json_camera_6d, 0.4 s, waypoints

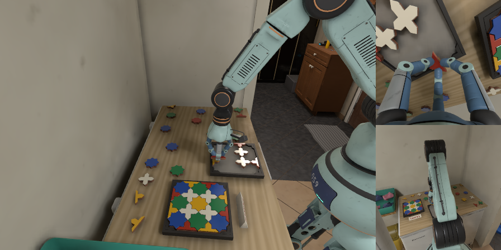R 117 116 807, 0 85 53, -93 20 -32, 15, tips 0 -18 147, 11 6 146, -13 7 147. Base. Camera 591, -1 -85 -52
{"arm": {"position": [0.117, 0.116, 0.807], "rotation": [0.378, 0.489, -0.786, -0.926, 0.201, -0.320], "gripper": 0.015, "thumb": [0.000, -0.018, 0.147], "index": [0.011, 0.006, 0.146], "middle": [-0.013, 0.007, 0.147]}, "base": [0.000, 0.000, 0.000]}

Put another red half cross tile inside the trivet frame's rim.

{"arm": {"position": [0.150, 0.146, 0.766], "rotation": [0.397, 0.477, -0.784, -0.918, 0.211, -0.337], "gripper": 0.000, "thumb": [0.000, -0.015, 0.145], "index": [0.006, 0.004, 0.144], "middle": [-0.008, 0.004, 0.144]}, "base": [0.000, 0.000, 0.000]}
